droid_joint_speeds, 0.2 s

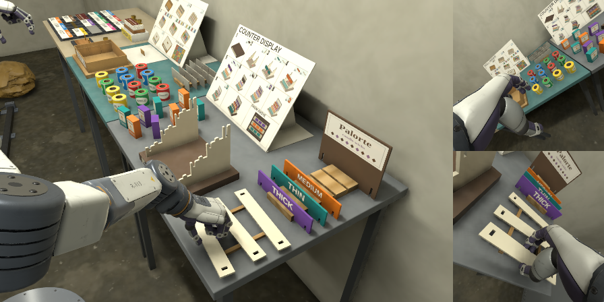R joints 46 107 -79 127 35 -46 79, 360 -518 25, -4 -8 -100, 88 -47 0, 29, tips 15 24 124, 23 68 125, 6 68 125, -10 40 59, -21 40 53. L joints 95 92 -74 114 97 -62 2, 483 395 273, 16 -7 -98, -91 37 -18, 76, tips 15 -1 125, 24 -92 125, 6 -92 125, -10 -40 66, -21 -39 59. Torso joints 651. Base. Camera -48 -876 664, 65 48 -59, 60 -80 0

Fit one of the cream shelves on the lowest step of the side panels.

[0.01, 0.11, 0.17, 0.07, 0.25, -0.04, -0.18, 0.85, 0.000, 0.000, 0.000, 0.000, 0.000, 0.000, 0.000, 0.000, 0.000, 0.000, 0.002, -0.006, 0.000, 0.000, 0.000, 0.00, 0.00, 0.00, 0.00, 0.00, 0.00, 0.00, 0.21, 0.000, 0.000, 0.000, 0.000, 0.000, 0.000, 0.000, 0.000, 0.000, 0.000, 0.000, 0.000, 0.000, 0.000, 0.000, 0.000, 0.000, 0.000, 0.00]
